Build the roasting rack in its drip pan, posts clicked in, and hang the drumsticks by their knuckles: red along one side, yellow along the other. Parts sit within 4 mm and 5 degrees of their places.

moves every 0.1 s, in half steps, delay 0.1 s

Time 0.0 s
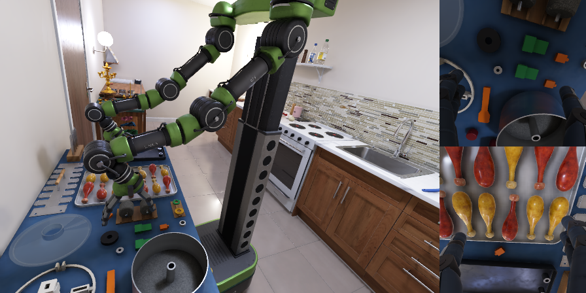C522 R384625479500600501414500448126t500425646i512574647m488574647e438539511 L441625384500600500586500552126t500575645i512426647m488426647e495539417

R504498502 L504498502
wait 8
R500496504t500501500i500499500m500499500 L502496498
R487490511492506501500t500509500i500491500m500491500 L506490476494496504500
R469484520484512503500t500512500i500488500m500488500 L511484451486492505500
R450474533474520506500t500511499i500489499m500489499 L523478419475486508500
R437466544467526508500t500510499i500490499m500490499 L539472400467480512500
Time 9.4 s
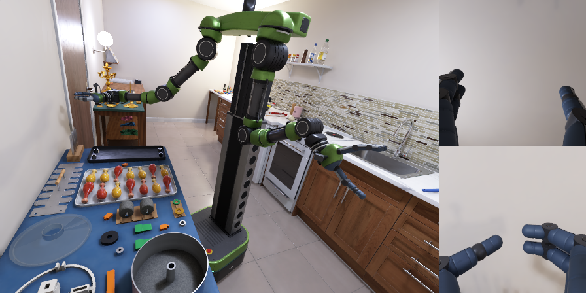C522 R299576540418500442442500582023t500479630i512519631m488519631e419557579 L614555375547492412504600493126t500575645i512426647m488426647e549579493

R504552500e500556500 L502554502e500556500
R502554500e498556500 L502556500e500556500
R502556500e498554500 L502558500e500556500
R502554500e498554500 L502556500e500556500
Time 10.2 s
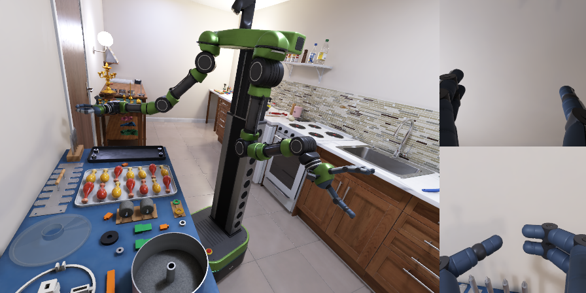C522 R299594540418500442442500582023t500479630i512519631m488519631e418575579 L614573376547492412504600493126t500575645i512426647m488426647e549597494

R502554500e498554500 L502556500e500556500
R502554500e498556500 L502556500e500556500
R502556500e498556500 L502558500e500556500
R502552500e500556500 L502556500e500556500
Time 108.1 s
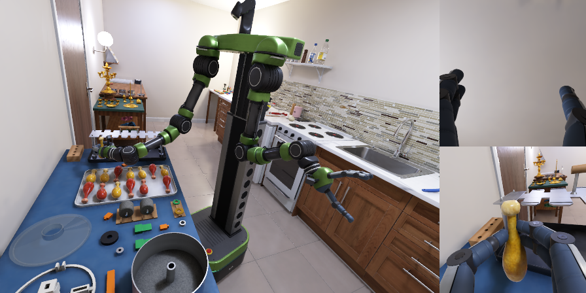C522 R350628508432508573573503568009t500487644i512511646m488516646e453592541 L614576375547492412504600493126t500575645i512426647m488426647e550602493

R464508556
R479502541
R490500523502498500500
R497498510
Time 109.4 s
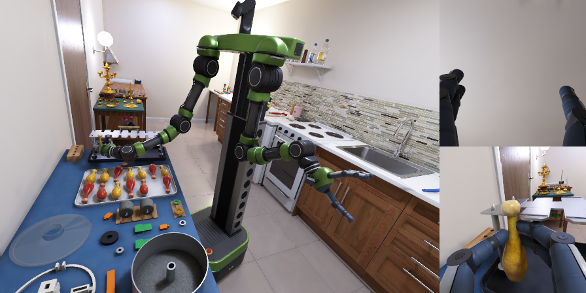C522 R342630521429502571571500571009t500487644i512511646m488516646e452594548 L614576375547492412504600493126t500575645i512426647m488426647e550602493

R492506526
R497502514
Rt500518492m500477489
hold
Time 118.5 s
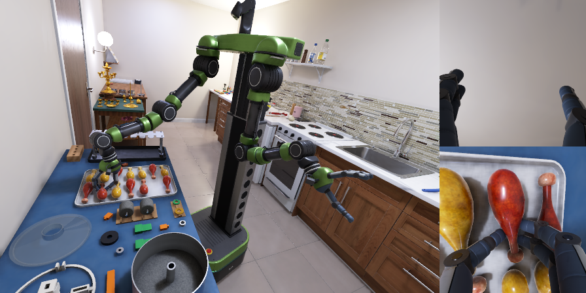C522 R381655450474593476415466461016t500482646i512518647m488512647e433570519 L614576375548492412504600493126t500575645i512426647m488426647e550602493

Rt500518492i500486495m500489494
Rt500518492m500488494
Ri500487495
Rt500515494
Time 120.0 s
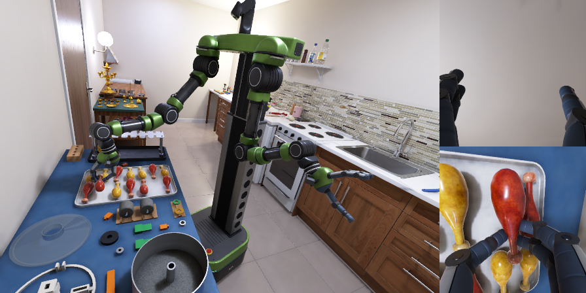C522 R377643452469592477419461456010t500486644i512516646m488510646e436574523 L614576375548492412504600493126t500575645i512426647m488426647e550602493

R415438568517480543500i500482493
R413442572517480545500m500484493
R413446574517480547500
R413446576517480547500
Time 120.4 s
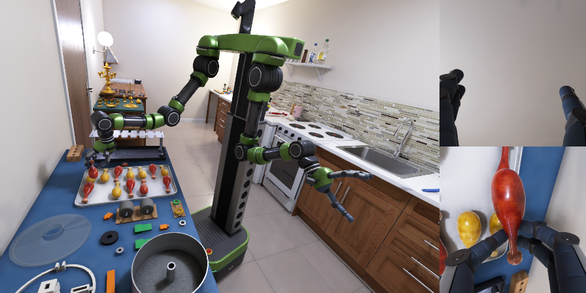C522 R363632463451585480435449444010t500486644i512515646m488510645e437579528 L614576375548492412504600493126t500575645i512426647m488426647e550602493

R415448578517480547500
R417448579517480547500
R416450581517480547500
R418450581517480547500
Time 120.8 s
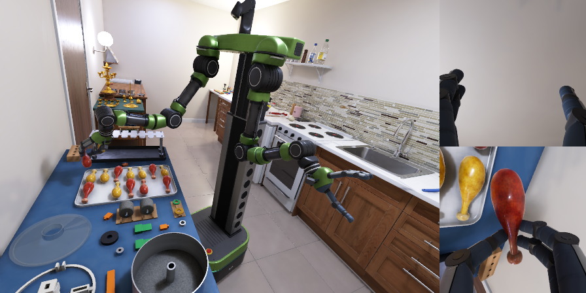C522 R349624475433572480456441432010t500486644i512515646m488510645e439583534 L614576375548492412504600493126t500575645i512426647m488426647e550602493

R418448581517480547500
R421448579519480545500
R421448579519480545500
R421446579519480545500
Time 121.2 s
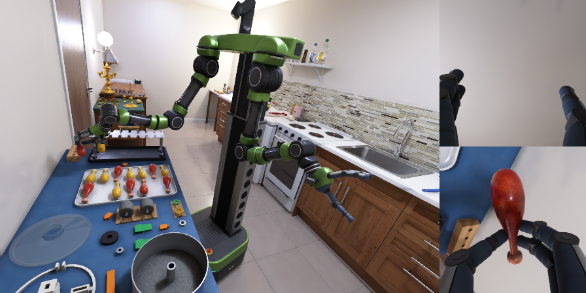C522 R335616487419555478480439423010t500486644i512515646m488510645e441588541 L614576375547492412504600493126t500575645i512426647m488426647e550602493

R422448581519480545500
R420444583519480545500
R422446585521478546500
R422446585521478546500
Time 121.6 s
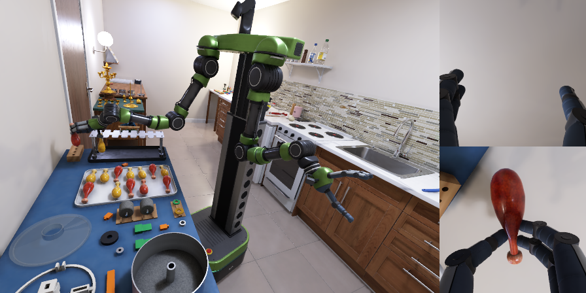C522 R322607499411537473503446416010t500486644i512515646m488510645e442591548 L614576375547492412504600493126t500575645i512426647m488426647e550602493

R424448587521478544500
R428450587519478543500
R432452590519476543500
R440458590517474543500
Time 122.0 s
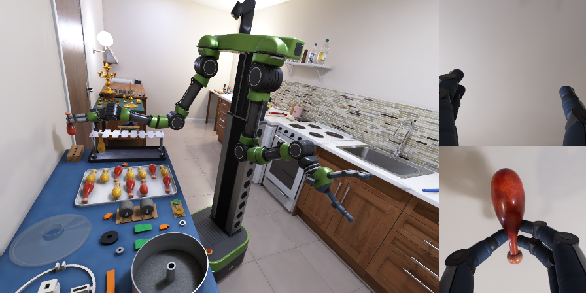C522 R309598512408519465526460412010t500486644i512515646m488510645e442592555 L614576375547492412504600493126t500575645i512426647m488426647e550602493

R448464591517472541500
R458472591515470539500t500519492i500481492
R468480592515468539500
R482490591514464537500
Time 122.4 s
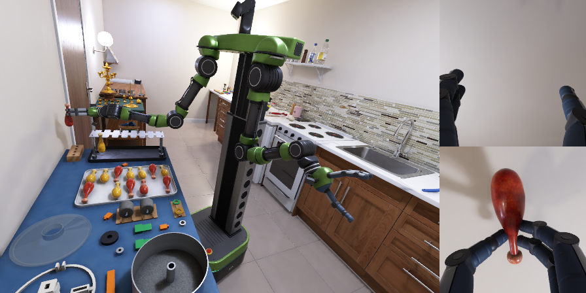C522 R300592526412502452546476414010t500486644i512515646m488510645e440592562 L614576375547492412504600493126t500575645i512426647m488426647e550602493

R496502590512460535500
R510518589512458529500
R522536588510454525500
R534558586511452517500
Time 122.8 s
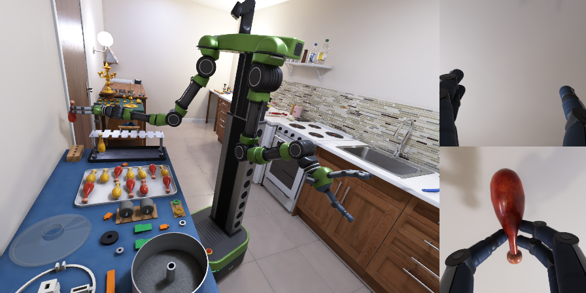C522 R297592540425491435566493425010t500485644i512515646m488510645e437592570 L614576375547492412504600493126t500575645i512426647m488426647e550602493

R545578583511450511500
R555594578514450505500
R561604570514450501500
R574608561512452497500
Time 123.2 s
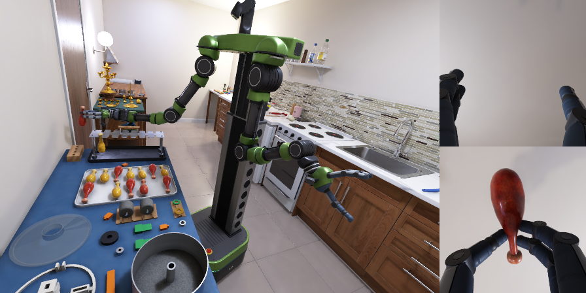C522 R303604553445491417583503445010t500485644i512515646m488510645e432589579 L614576376547492412504600493126t500575645i512426647m488426647e550602493

R587606552511452493500
R596594534509454493500
R599578515505458492500
R589556494503466492500
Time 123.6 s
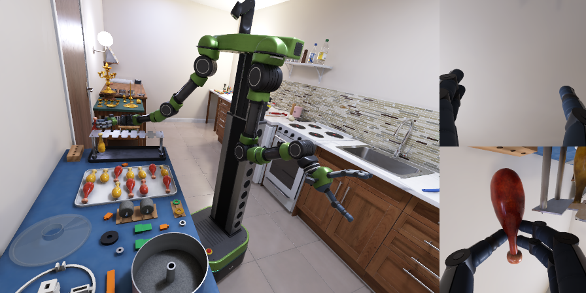C522 R316621561468498405595503468010t500485644i512515646m488510645e424582588 L614576376547492412504600493126t500575645i512426647m488426647e550602493

R564532476
R538514472
R519502479
R509498489
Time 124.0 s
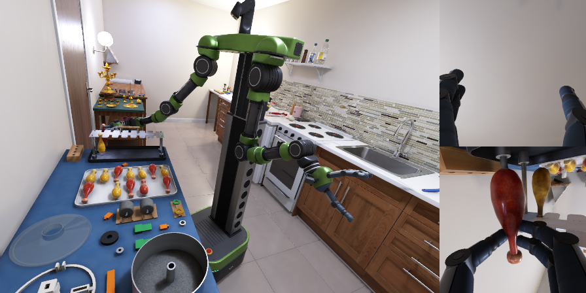C522 R328629559482500402598500482010t500485644i512515646m488510645e425582590 L614576376548492412504600493126t500575645i512426647m488426647e550602493

hold
hold
hold
hold
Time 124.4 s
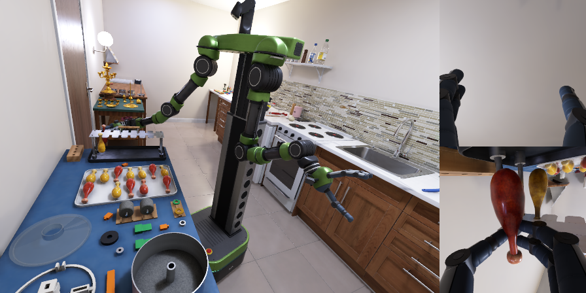C522 R328629558482500402598500482010t500485644i512515646m488510645e426584589 L614576376547492412504600493126t500575645i512426647m488426647e550602493

hold
R504498498
hold
R504498498
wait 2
R509498485502500500500
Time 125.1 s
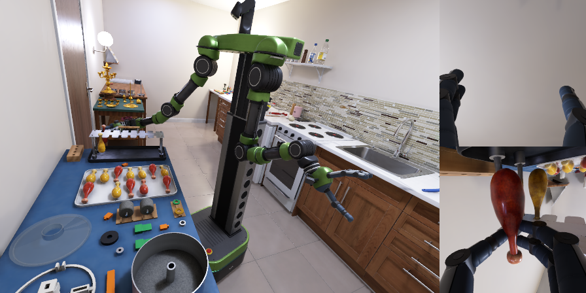C522 R329629558482500402598500482010t500485644i512515646m488510645e426584589 L614576376548492412504600493126t500575645i512426647m488426647e550602493

R514500469504500500500
R521502455
R523502451
R521504453500500500500
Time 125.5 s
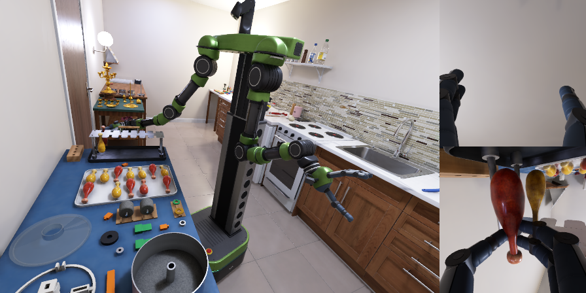C522 R330630553482502402598500482010t500485644i512515646m488510645e430587586 L614576376548492412504600493126t500575645i512426647m488426647e550602493

R517504461
R512504475
R507502486i500481491m500485493
hold
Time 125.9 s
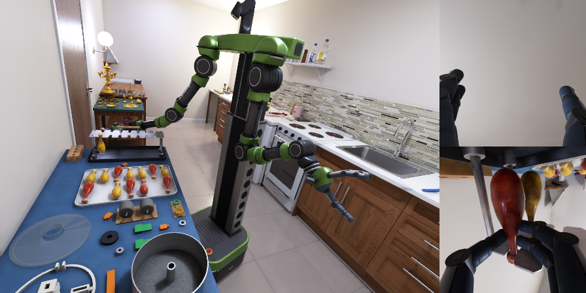C522 R333631547483502402598500483010t500485644i512515646m488510645e435590583 L614576375548492412504600493126t500575645i512426647m488426647e550602493

hold
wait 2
Rt500510496i500490496m500492497
Rt500501500i500499500m500499500
Rt500499500i500501500m500501500
